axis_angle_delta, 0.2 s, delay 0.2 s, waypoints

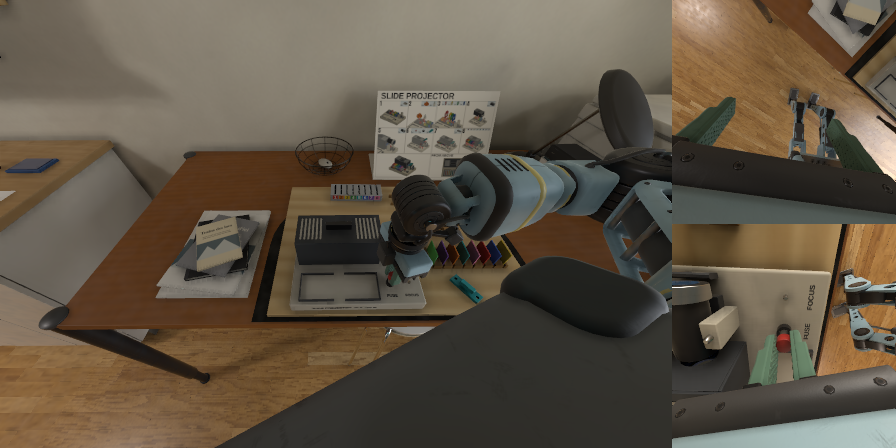R 359 -251 81, 0 0 -100, -99 14 0, 16. L 397 303 401, 0 0 -100, 0 -100 0, 110. Base. Head -24 47. Camera 180 -33 520, 62 -28 -73, -41 -91 0

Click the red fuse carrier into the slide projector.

right position: 0.0 0.0 -0.6; rotation: 0.83 0.56 0.10 0.5; gripper: 0.0
left position: 0.0 0.0 0.0; rotation: 0.30 0.95 0.10 0.1
base: 0.0 0.0 0.0
